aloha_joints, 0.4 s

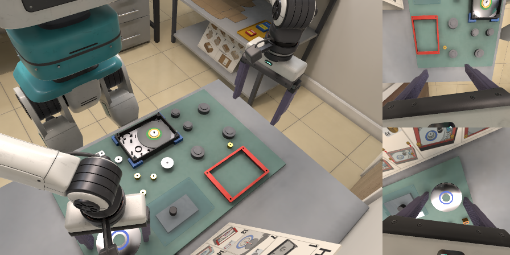R joints 94 25 -113 69 -78 72 -107, 567 -185 20, 0 0 -100, -54 -84 0, 105. L joints 99 39 -97 78 97 -90 -48, 548 254 137, 0 0 -100, -100 -7 0, 112. Torso joints 349. Base. Camera 767 -222 634, -42 46 -78, 66 75 9
[1.732, 0.689, -1.693, 1.361, 1.695, -1.576, -0.836, 0.87, 1.649, 0.443, -1.973, 1.202, -1.362, 1.256, -1.865, 0.82, 0.349, 0.000, 0.000, 0.000]

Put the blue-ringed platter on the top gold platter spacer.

[1.731, 0.688, -1.693, 1.359, 1.695, -1.576, -0.837, 0.87, 1.646, 0.442, -1.974, 1.200, -1.363, 1.254, -1.865, 0.64, 0.349, 0.000, 0.000, 0.000]
